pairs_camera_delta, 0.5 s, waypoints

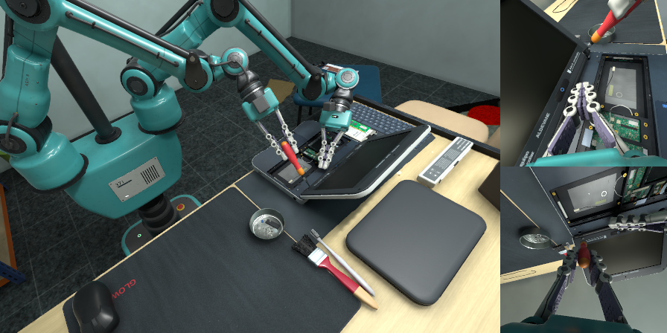R 98 -44 697, 53 84 12, 85 -53 -8, 20. L 215 -8 772, -28 96 -9, -90 -23 36, 0. Camera 620, -11 -69 -71

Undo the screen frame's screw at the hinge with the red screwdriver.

R: position x=+0 y=+4 z=+3 rotation rx=+12.3 ry=+19.6 rz=+2.8 grip=-20 | L: position x=+0 y=+2 z=+2 rotation rx=+0.4 ry=+0.0 rz=+0.1 grip=+1
